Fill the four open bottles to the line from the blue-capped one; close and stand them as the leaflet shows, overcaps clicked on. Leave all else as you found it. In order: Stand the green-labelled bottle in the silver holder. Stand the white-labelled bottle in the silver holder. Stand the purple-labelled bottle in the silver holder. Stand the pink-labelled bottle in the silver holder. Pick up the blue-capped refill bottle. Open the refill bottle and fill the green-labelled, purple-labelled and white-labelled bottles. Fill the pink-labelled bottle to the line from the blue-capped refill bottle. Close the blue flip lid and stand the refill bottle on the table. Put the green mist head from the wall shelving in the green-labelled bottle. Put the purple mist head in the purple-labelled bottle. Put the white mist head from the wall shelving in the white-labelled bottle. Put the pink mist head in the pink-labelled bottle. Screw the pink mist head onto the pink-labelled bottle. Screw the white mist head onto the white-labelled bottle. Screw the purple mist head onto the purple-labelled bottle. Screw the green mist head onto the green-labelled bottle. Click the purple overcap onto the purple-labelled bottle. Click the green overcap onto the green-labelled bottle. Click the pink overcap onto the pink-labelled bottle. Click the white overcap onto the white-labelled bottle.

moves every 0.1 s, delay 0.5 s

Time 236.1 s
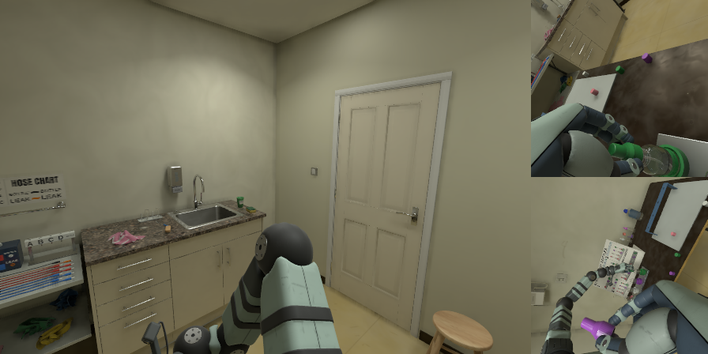C510 R452594293516469406431564467008t513524604i513551606m505538553r492536547e505544337 L373692161499600495517495402014t514476604i520449605m505450605r492464547e425596124 E430510

L500500500499537500500
L500500500499537500500
L500499500500535500500
L500499499500523500500
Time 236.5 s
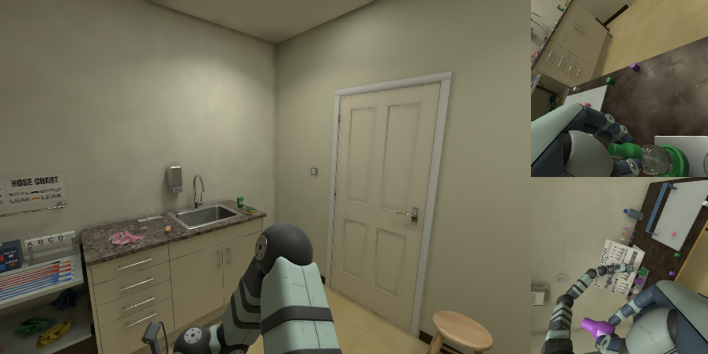C510 R452594293516469406431564467008t513524604i513551606m505538553r492536547e505544337 L373692161498600495494495400014t513476604i520449605m505450605r492464547e420596129 E430510

hold
hold
hold
Lt500491498i499505499m500504499
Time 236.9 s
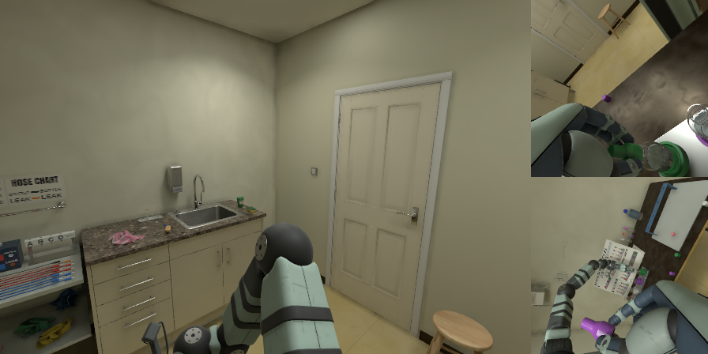C510 R452594293516469406431564467008t513524604i513551606m505538553r492536547e506544337 L373692161495600497438495422014t513476604i520449605m505450605r492464547e407595149 E430510

Lt501500500i500501500m500501500
Lt500501500i500499500m500499500
L501499500
Lt499500500i500499500m500499500
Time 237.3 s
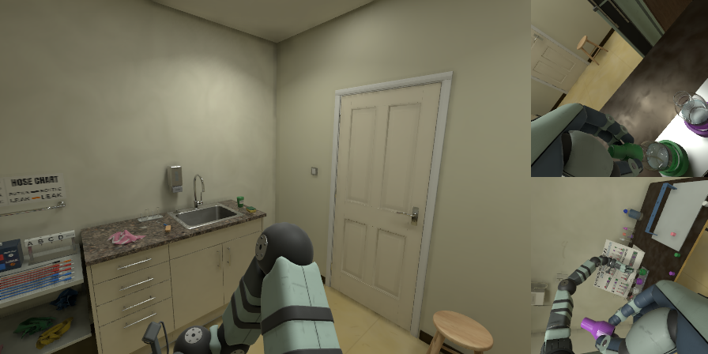C510 R452594293516469406431564467008t513524604i513551606m505538553r492536547e506544337 L373692161495600498428495430014t513476604i520449605m505450605r492464547e406595151 E430510

Lt499501500i500499500m500499500
Lt499504500i500495500m500494500
Lt500508499i500489499m500488499r500501504
Lt500510500i500488500m500487500r500503505
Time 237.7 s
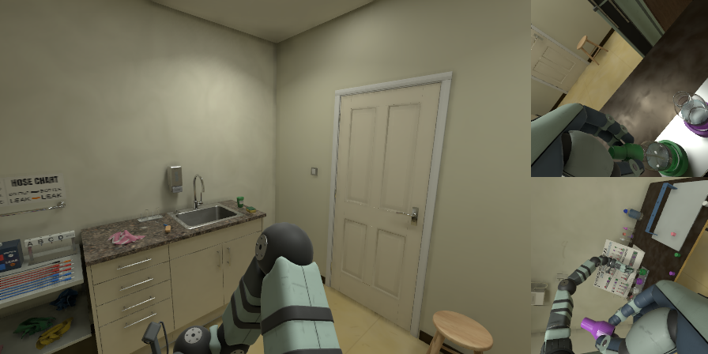C510 R452594293516469406431564467008t513524604i513551606m505538553r492536547e506544337 L373692161495600498428495430017t513478605i520448605m505449606r492464547e406595151 E430510

Lt500511500i500488500m500488500r500502506
Lt500511500i500489500m500490500r500501505
Lt500511500i500489500m500490500
Lt500510500i500490500m500490500r500500502
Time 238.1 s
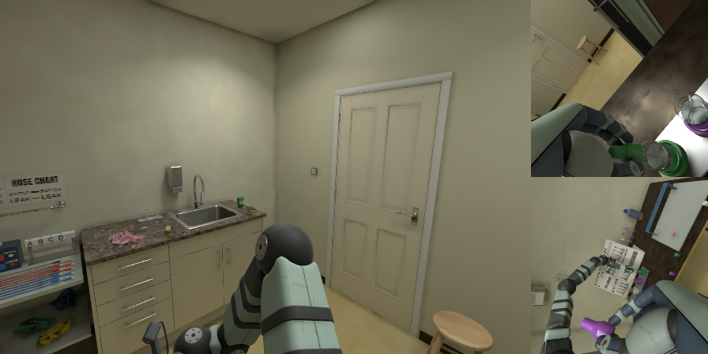C510 R452594293516469406431564467008t513524604i513551606m505538553r492536547e506544337 L373692161495600498428495430020t513479605i520446605m505446606r492464547e407595151 E430510

Lt500505500
Lt500502500r500500501
Lm500499500
hold
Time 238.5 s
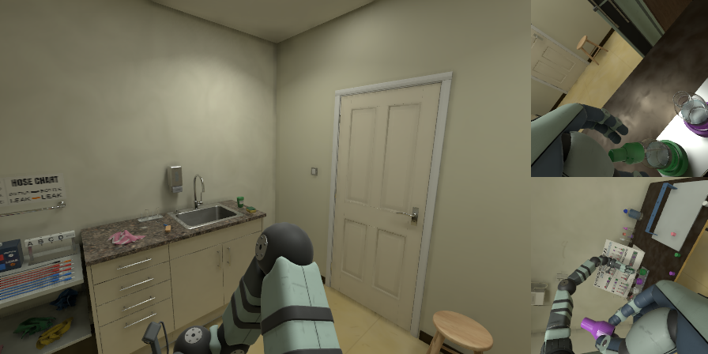C510 R452594293516469406431564467008t513524604i513551606m505538553r492536547e506544337 L373692161495600498428495430048t513491604i520431605m505431605r492466553e407595151 E430510

hold
hold
hold
L501498500e499496501
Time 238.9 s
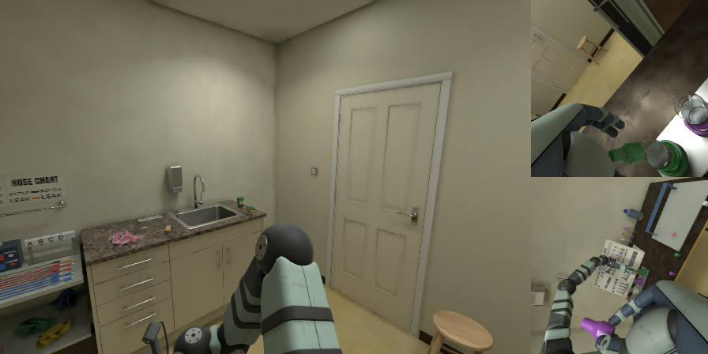C510 R452594293516469406431564467008t513524604i513551606m505538553r492536547e506544337 L373692161495600498428495430066t512500604i520421605m505421605r492466555e407595151 E430510

hold
L502489501
L503475502
L508462510501497499500e504462494
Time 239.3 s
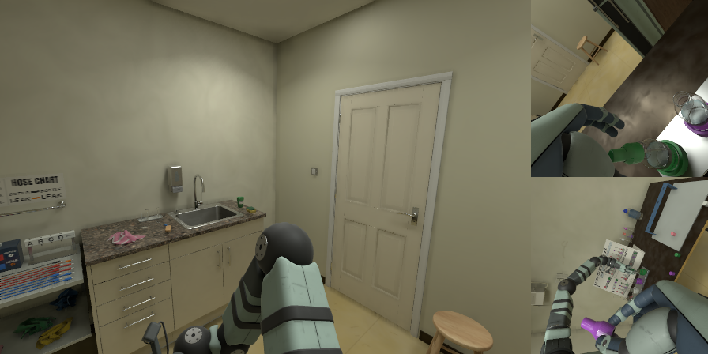C510 R452594293516469406431564467008t513524604i513551606m505538553r492536547e506544337 L373692161495600498428495430066t512500605i520421605m505421605r492466555e407595151 E430510

L517456524501492495500e506456494
L523456536502488492500
L526460542502487491500
L526462544502486491500
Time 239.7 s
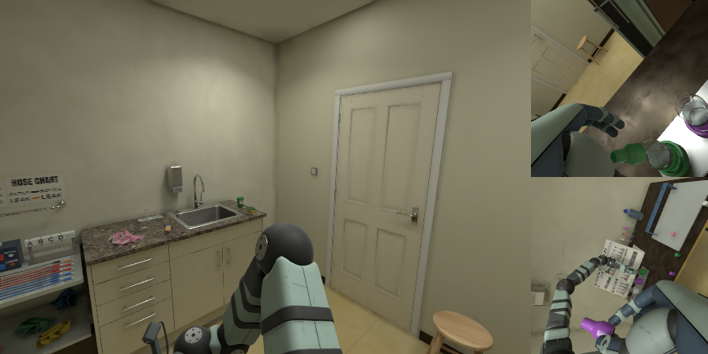C510 R453594293516469406431564467008t513524604i513551606m505538553r492536547e506544337 L373690161495600498428495430066t512500605i520421605m505421605r492466555e407591150 E430510

L526462544503486491500
L526462544503486491500
L527462545503486491500
L527462545503486491500
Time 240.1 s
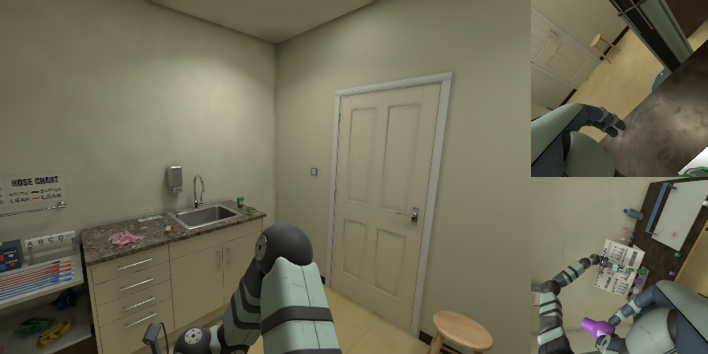C510 R453594293516469406431564467008t513524604i513551606m505538553r492536547e506544337 L379673171501600499436500423066t512500605i520421605m505421605r492466555e410574146 E430510

L527462544503486491500
L527462544503486491500e508503489
L526463543503486491500e505504493
L526463543503486491500e503500496
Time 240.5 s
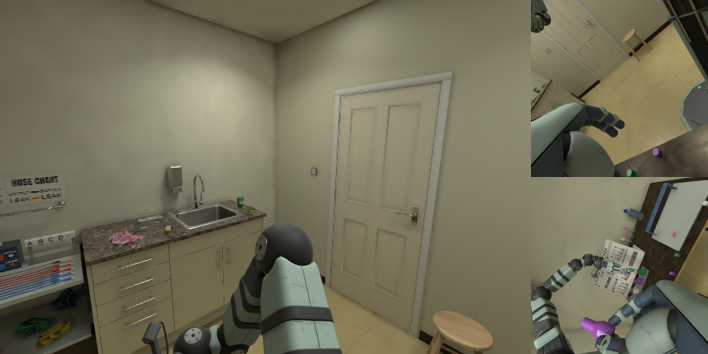C510 R452594293516469406431564467008t513524604i513551606m505538553r492536547e506544337 L391657190514599504453510412066t512500605i520421605m505421605r492466555e416566139 E430510

L527462543503486491500e500496503
L527462544503486491500e498493506
L527462544502486491500e496490510
L527462544502486491500
